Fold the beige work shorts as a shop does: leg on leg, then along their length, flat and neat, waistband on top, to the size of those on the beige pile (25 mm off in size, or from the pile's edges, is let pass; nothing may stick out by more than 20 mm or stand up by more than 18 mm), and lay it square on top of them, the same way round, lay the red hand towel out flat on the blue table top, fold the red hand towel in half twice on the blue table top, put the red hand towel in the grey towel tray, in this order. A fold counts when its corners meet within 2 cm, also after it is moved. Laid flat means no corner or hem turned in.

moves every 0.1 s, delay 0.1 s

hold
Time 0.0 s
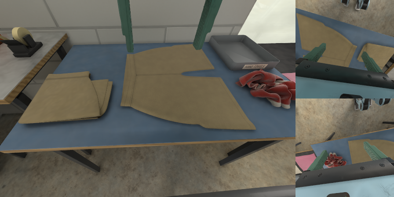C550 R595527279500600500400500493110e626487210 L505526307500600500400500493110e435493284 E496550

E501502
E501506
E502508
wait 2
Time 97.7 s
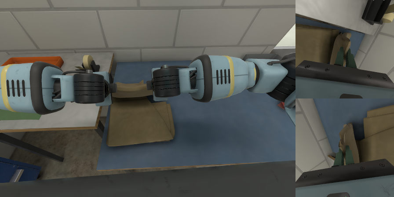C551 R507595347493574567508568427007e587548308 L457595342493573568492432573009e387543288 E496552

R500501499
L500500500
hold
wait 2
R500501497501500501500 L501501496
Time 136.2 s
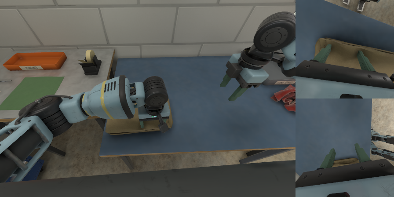C551 R574584329500600500507500400060e629546278 L503621313500600500400500490080e428573297 E496552

L500503500
hold
hold
hold
L500493500
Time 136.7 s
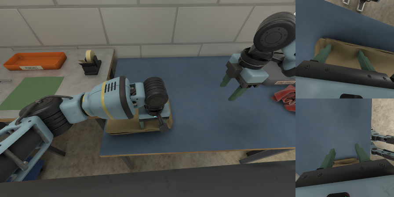C551 R574584329500600500507500400060e629546278 L503621313500600500400500490080e428574297 E496552

L499483500500500500497
L499474500501500500509
L497467500500502500494e496477508
L493464499500505500500e490464510
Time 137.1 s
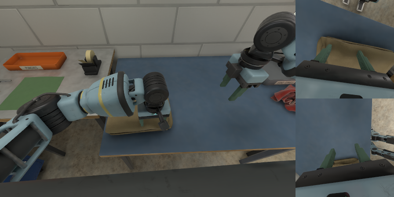C551 R574584329500600500507500400060e629546278 L503615313500600500400500490079e428571298 E496552

L487463498500508500486e484463509
L481464496500510500500e479463506
L477467496500510500495e476468502
L478471496500508500500e479476499
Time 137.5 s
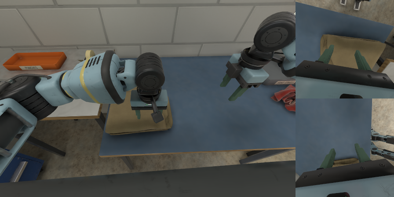C551 R574584328500600500507500400060e629546278 L497599312500600500400500501065e422556301 E496552

L481478496499506500500e480481497
L488487498e488487498
L496495499500501500500
hold
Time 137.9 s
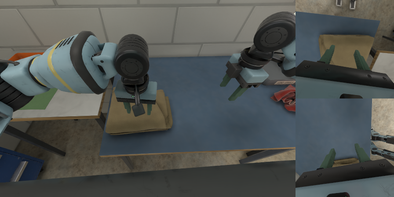C551 R574584329500600500507500400060e629546278 L490590311500600500401500510060e414547301 E496552

hold
hold
B500499500
B500497500
B500495500
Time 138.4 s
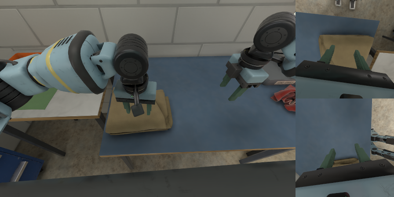C551 R574584329500600500507500400060e629546278 L490590311500600501401500510060e414547301 E496552

B501493500
B501490500
B501488500
B501486500
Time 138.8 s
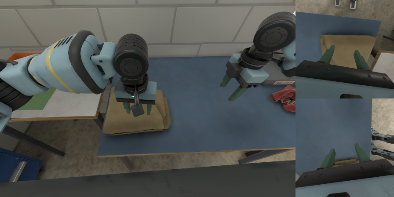C551 R574584329500600500507500400060e630546278 L490590311500600500401500510060e415547301 E496552

B501484499
B501482499
B501481500
B501479500
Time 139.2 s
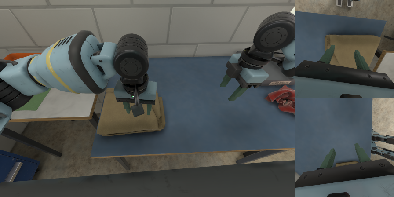C551 R574584329500600500507500400060e629546278 L490590311500600500401500510060e414547301 E496552

B502477500
B502474499
B502473499
B502471499
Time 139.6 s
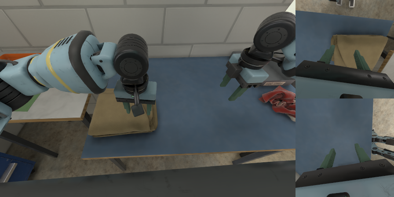C551 R574584329500600500507500400060e629546278 L490590311500600500401500510060e414547301 E496552

B502470500
B502469500
B502467499
B502466499
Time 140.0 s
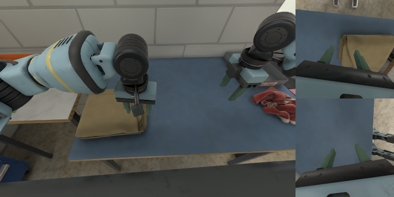C551 R574584329500600500507500400060e629546278 L490590311500600500401500510060e414547301 E496552

B502465499
B502463500
B503462500
B503462499
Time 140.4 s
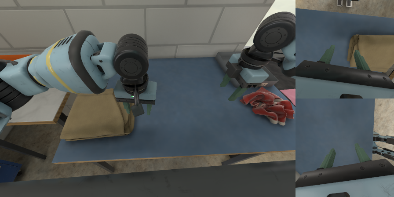C551 R574584329500600500507500400060e629546278 L490590311500600500401500510060e414547301 E496552

B503461499
B502460499
L500500500 B502460499
B503459499
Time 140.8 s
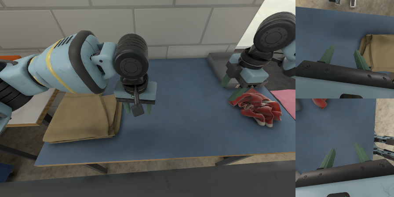C551 R574584329500600500507500400060e629546278 L490590310500600500401500510060e414547301 E496552

B503459500
B503459500
B503459499
B503459499
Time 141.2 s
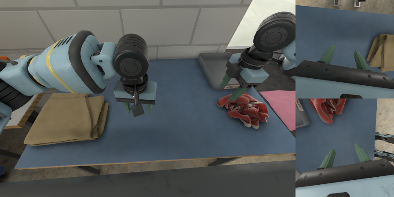C551 R574584329500600500507500400060e629546278 L489590311500600500401500510060e414547301 E496552

B503459499
B502459499
B502460499
B503460499
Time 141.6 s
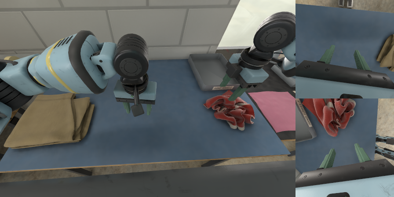C551 R574584329500600500507500400060e629546278 L489590311500600500401500510060e414547301 E496552

B503461500
B503461500
B502462499
B502463499
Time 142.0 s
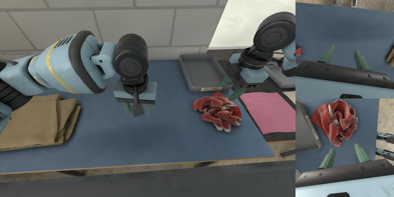C551 R574584329500600500507500400060e629546278 L489590311500600500401500510060e414547301 E496552

B502464499
B503465500
B503467499
B502468499
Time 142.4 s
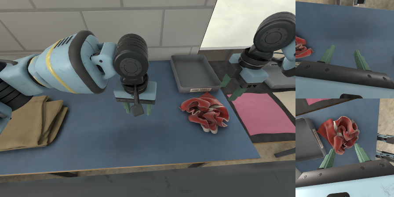C551 R573584329500600500507500400060e629546278 L489590311500600500401500510060e414547301 E496552

B502469499
B502471500
B502472500
B501474500
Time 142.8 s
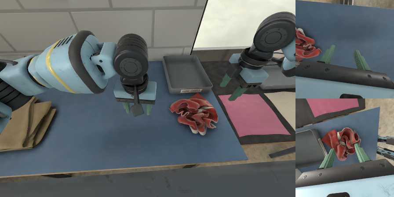C551 R573584329500600500507500400060e629546278 L489590311500600501401500510060e414547301 E496552

B501476499
B502478499
B502479500
B501481500
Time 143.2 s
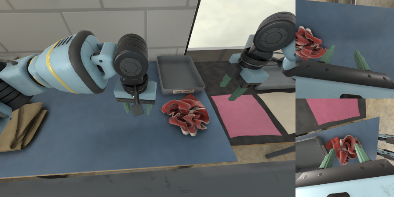C551 R573584329500600500507500400060e628546278 L489590311500600501401500510060e414547301 E496552

B501483500
B501485499
B501487500
B501490500
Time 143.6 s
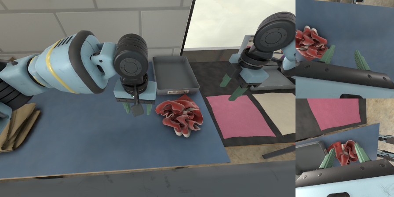C551 R573584329500600500507500400060e629546278 L489590311500600500401500510060e414547301 E496552

B501492500
B500494500
B500496500
hold
